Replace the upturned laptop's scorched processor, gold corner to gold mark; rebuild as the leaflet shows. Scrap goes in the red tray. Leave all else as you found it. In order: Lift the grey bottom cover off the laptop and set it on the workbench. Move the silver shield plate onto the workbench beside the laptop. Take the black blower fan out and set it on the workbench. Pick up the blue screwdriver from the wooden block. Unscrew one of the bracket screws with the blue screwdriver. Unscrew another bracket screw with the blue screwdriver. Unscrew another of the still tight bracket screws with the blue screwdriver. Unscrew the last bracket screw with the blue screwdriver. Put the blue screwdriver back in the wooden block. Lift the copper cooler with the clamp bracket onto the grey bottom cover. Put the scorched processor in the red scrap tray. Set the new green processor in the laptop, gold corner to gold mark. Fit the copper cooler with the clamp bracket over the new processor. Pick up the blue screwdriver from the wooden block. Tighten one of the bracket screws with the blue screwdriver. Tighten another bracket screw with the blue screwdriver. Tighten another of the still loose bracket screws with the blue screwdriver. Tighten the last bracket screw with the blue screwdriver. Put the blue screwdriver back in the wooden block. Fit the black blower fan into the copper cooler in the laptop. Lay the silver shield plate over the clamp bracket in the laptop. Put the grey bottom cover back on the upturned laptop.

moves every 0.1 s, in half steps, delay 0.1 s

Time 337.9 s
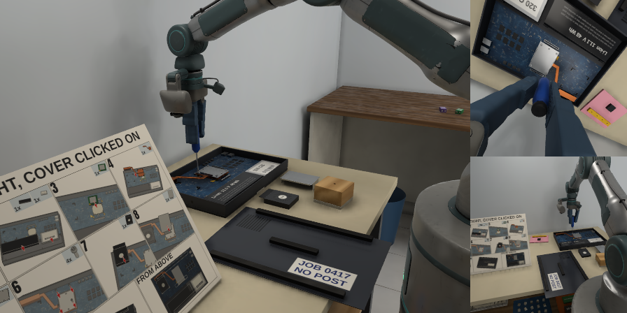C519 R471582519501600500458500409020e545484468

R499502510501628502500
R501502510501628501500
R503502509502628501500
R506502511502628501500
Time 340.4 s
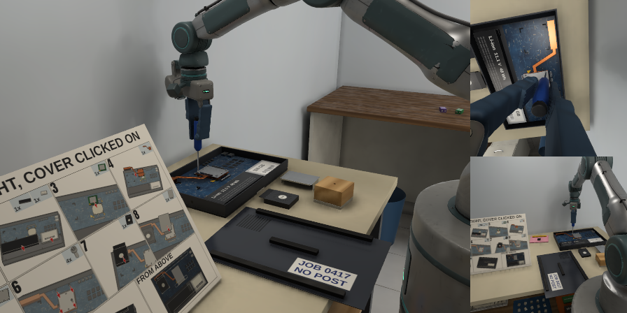C519 R473581524500600500436500576020e546485470

R493498490500374500500
R495498489500374500500
R495498487498372500500
R498496486500372502500
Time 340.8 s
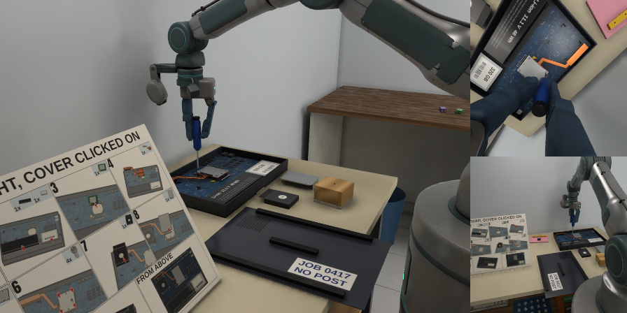C519 R471581522500600500400500499020e545486469

R501496486500374500500
R506496487500374500500
R507496488500374500500
R510496490498374501500
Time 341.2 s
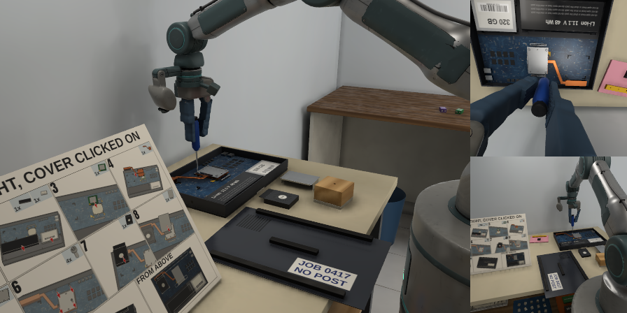C519 R471581520500600500437500422020e545484468

R513496489500374500500
R513498495500372500500
R514498496500372500500
R515498499500374500500
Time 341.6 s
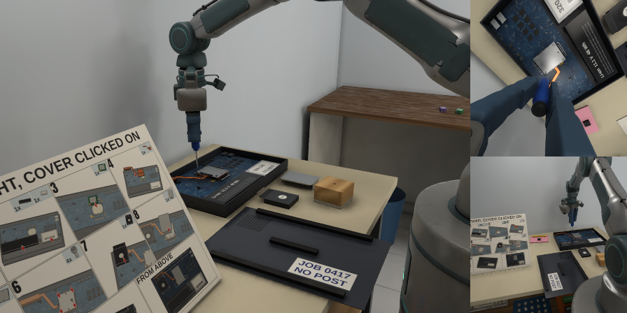C519 R473581518500600500520500402020e546482467

R513496499500374500500
R513498502500372500500
R511500506500380500500
R507504505500424500500
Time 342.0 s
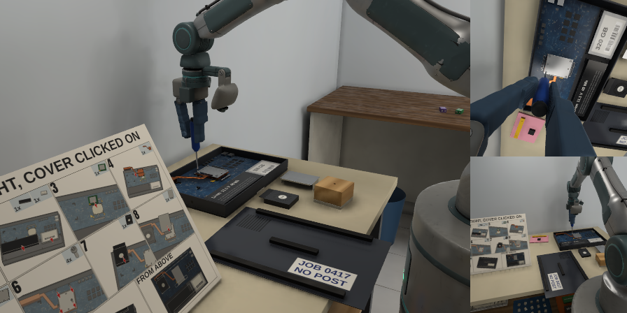C519 R475581518500600500588500453020e547481467

R502506499500480500500
R497506494502546500500
R494504491502594500500
R492502492501620502500
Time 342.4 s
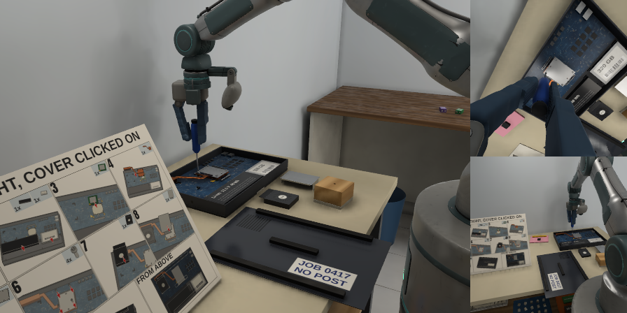C519 R475582519501600500596499473020e547481468

R490502494499628503500
R490502498498628501500
R490502500500628500500
R490502502500628500500
